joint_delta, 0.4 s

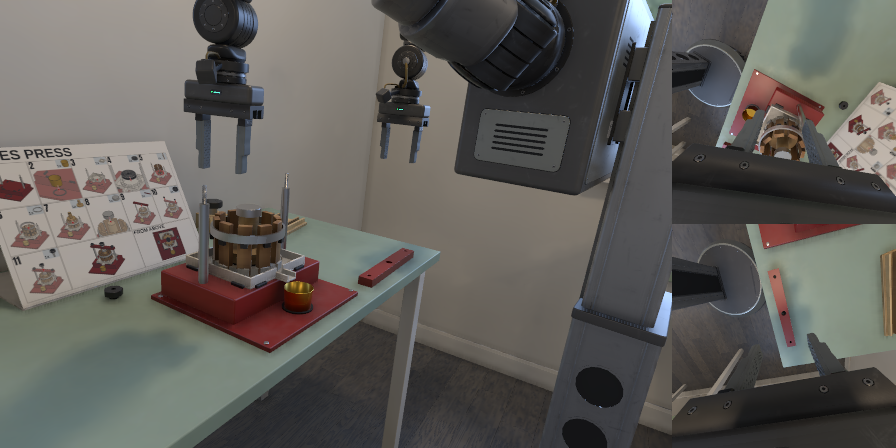R joints 115 18 -107 128 -68 14 -79, 400 -122 1052, 0 0 -100, 99 14 0, 63. L joints 126 53 -124 124 -75 14 -92, 429 370 1057, 1 0 -100, 93 37 0, 54. Torso joints 776. Base. Camera -144 824 1174, 58 -77 -27, -78 -62 9

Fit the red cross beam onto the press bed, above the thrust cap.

R392492447492508370483486 L500500500501500500501500 B500500500
